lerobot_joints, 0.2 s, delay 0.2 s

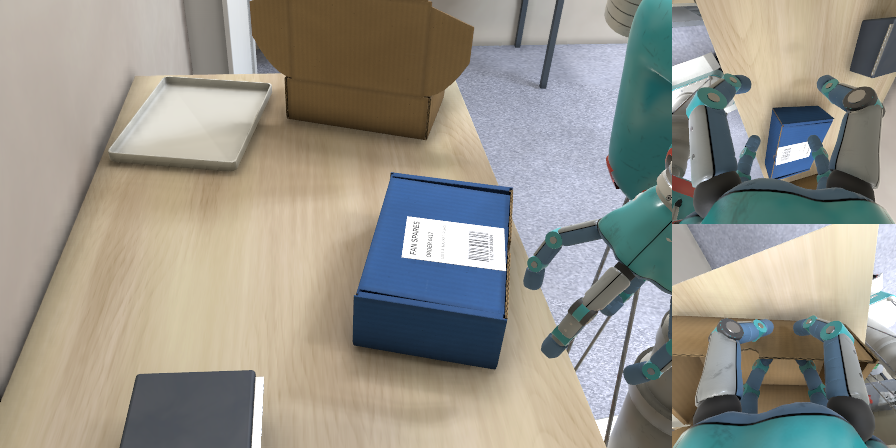R joints 83 115 -89 115 104 -75 -92, 331 -528 55, -1 0 -100, -30 95 0, 34, tips 0 -24 122, 23 0 123, 0 23 123, -23 0 122. L joints 88 74 -53 131 -87 89 109, 410 213 168, 36 -10 -93, 82 51 26, 90, tips 0 51 124, 51 0 123, 0 -51 123, -52 0 124. Torso joints 310. Base. Camera 698 552 573, -18 -77 -61, -97 23 0
{"right_j1.pos": 83.3, "right_j2.pos": 115.2, "right_j3.pos": -88.5, "right_j4.pos": 115.5, "right_j5.pos": 103.7, "right_j6.pos": -75.4, "right_j7.pos": -92.0, "right_grip.pos": 27, "right_thumb_x.pos": 0.0, "right_thumb_y.pos": -24.1, "right_thumb_z.pos": 122.3, "right_index_x.pos": 22.5, "right_index_y.pos": 0.0, "right_index_z.pos": 122.6, "right_middle_x.pos": 0.0, "right_middle_y.pos": 23.1, "right_middle_z.pos": 122.7, "right_ring_x.pos": -22.6, "right_ring_y.pos": 0.0, "right_ring_z.pos": 122.5, "left_j1.pos": 88.4, "left_j2.pos": 73.7, "left_j3.pos": -52.5, "left_j4.pos": 131.4, "left_j5.pos": -87.3, "left_j6.pos": 89.3, "left_j7.pos": 109.0, "left_grip.pos": 71, "left_thumb_x.pos": 0.0, "left_thumb_y.pos": 51.5, "left_thumb_z.pos": 123.5, "left_index_x.pos": 51.2, "left_index_y.pos": 0.0, "left_index_z.pos": 123.4, "left_middle_x.pos": 0.0, "left_middle_y.pos": -51.4, "left_middle_z.pos": 123.3, "left_ring_x.pos": -51.6, "left_ring_y.pos": 0.0, "left_ring_z.pos": 123.5, "t1.pos": 309.7, "forward.pos": 0.0, "left.pos": 0.0, "turn_left.pos": 0.0}

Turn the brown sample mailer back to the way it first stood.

{"right_j1.pos": 84.7, "right_j2.pos": 115.9, "right_j3.pos": -86.1, "right_j4.pos": 114.9, "right_j5.pos": 105.3, "right_j6.pos": -79.1, "right_j7.pos": -92.4, "right_grip.pos": 29, "right_thumb_x.pos": 0.0, "right_thumb_y.pos": -24.7, "right_thumb_z.pos": 123.0, "right_index_x.pos": 25.0, "right_index_y.pos": 0.0, "right_index_z.pos": 123.2, "right_middle_x.pos": 0.0, "right_middle_y.pos": 24.8, "right_middle_z.pos": 122.7, "right_ring_x.pos": -25.0, "right_ring_y.pos": 0.0, "right_ring_z.pos": 123.0, "left_j1.pos": 88.4, "left_j2.pos": 73.7, "left_j3.pos": -52.5, "left_j4.pos": 131.5, "left_j5.pos": -87.3, "left_j6.pos": 89.2, "left_j7.pos": 109.0, "left_grip.pos": 71, "left_thumb_x.pos": 0.0, "left_thumb_y.pos": 51.6, "left_thumb_z.pos": 123.5, "left_index_x.pos": 51.5, "left_index_y.pos": 0.0, "left_index_z.pos": 123.4, "left_middle_x.pos": 0.0, "left_middle_y.pos": -51.4, "left_middle_z.pos": 123.2, "left_ring_x.pos": -52.0, "left_ring_y.pos": 0.0, "left_ring_z.pos": 123.5, "t1.pos": 309.7, "forward.pos": 0.0, "left.pos": 0.0, "turn_left.pos": 0.0}
